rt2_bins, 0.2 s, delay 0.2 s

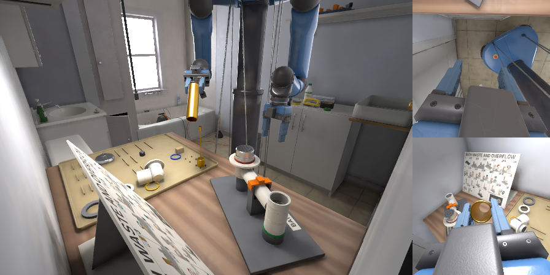R 424 -129 1160, 94 22 -25, 22 -97 -2, 37. L 308 154 971, 12 -3 -99, -64 -77 -5, 70. Base. Camera 1064 120 1268, -88 -28 -39, -30 95 -1

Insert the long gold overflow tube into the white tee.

0 148 151 148 137 129 132 254 128 128 128 128 128 128 65 128 128 128
